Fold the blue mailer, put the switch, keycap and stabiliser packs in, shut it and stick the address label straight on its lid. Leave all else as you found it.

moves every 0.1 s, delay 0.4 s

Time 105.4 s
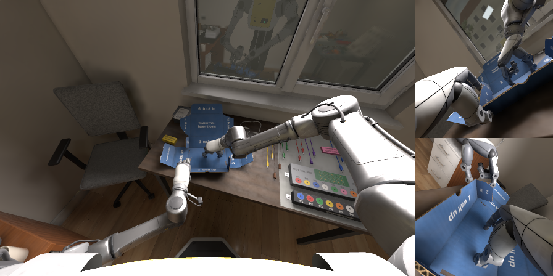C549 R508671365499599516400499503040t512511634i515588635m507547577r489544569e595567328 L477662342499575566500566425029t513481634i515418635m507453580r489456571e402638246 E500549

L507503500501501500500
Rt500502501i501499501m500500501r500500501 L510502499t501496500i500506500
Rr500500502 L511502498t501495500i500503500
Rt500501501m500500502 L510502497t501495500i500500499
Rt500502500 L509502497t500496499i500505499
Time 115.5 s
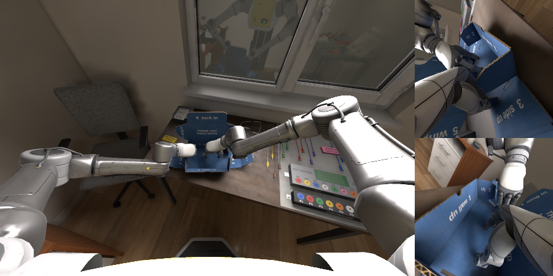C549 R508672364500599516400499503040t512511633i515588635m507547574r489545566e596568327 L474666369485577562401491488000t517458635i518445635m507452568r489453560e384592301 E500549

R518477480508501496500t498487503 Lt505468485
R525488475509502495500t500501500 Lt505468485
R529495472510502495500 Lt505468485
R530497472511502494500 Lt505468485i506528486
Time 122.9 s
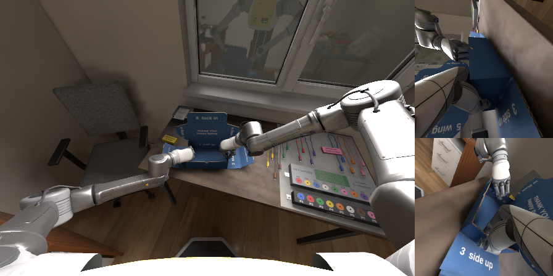C549 R529665360510599508401509512000t517541634i518553635m507548568r489547560e606555323 L475665368498561579401511490000t517457634i518444636m507452568r489453560e383614278 E500549

Rt503530487 Lt505468484
Rt502524490i504477489 Lt504468484
Rt501510497i502491497 Lt504468484
Rt500499500i499500500 Lt504468484
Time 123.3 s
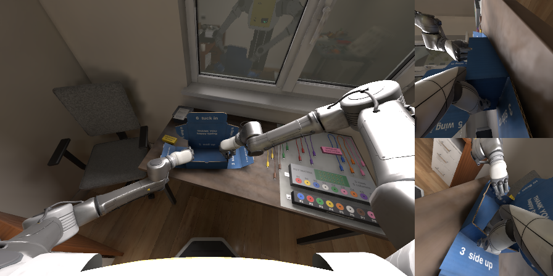C549 R529665360510599508401509512000t517541634i518553635m507548568r489547560e606555323 L474666368500556583402515490000t517457634i518444636m507451568r489453560e387622269 E500549

Ri499500500 Lt504468484
Ri499501500 Lt504468484
Rt500500499 Lt504468484
Rt500498499i500503499 Lt504468484
Rt499495499i498513500m500499503r500499503 Lt504468484
Rt499491500i498517499m500499507r500499505 Lt504468484
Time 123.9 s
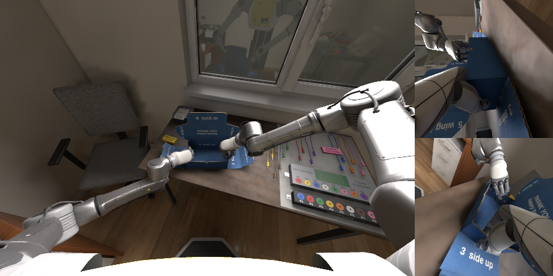C549 R529666360511599509401510512000t516538635i518555636m507548568r489547560e606555323 L474666368500556583402515490000t517456634i518444636m507451568r489453560e387622269 E500549

Rm500499505r500499506 Lt504468484
Rt499496500i499506500m500498505r500499506 Lt504468484
Rt500501500i500501501m500498504r500499505 Lt504468484
Rm500499504r500498504 Lt504468484
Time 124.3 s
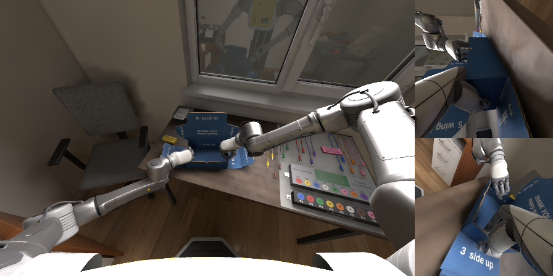C549 R529666360511599509401510512001t516536634i518558635m507548568r489547561e606555323 L474666368500556583402515490000t517456634i518444636m507451568r489453560e387622269 E500549

Lt504468484
R500498499m500501502 Lt504468484
R500485499m500501502r500500501 Lt504468484
R500470499 Lt504468484
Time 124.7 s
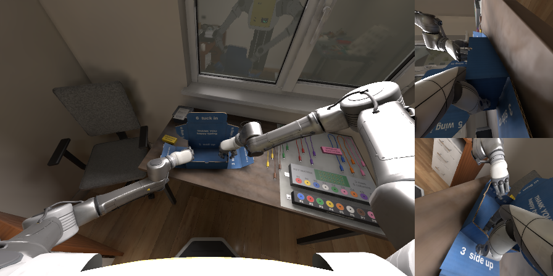C549 R529666360511599509401510512013t515529634i516571635m507545576r489545568e606556323 L474666368500556583402515490000t517456634i518444636m507451568r489453560e387622269 E500549

R501462499m500501502 Lt504468484
R503464498501500501500 Lt504468484
R512472499504500506500 Lt504468484
R523482499506499511500 Lt504468484
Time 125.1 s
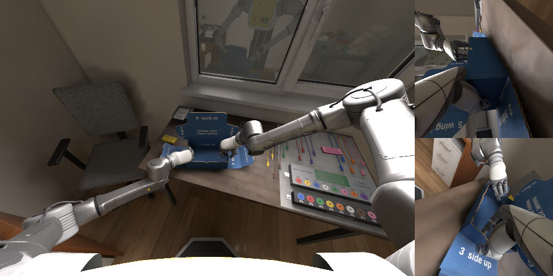C549 R529662360511599509401509512012t515531634i516571636m507546579r489543571e607554323 L474666368500556583402515490000t517456634i518444636m507451568r489453560e387622268 E500549

R532490498508498514500 Lt504468484
R536495498510498516500 Lt504468484
R537496498511498517500 Lt504468484
R538497499511498517500 Lt504468484
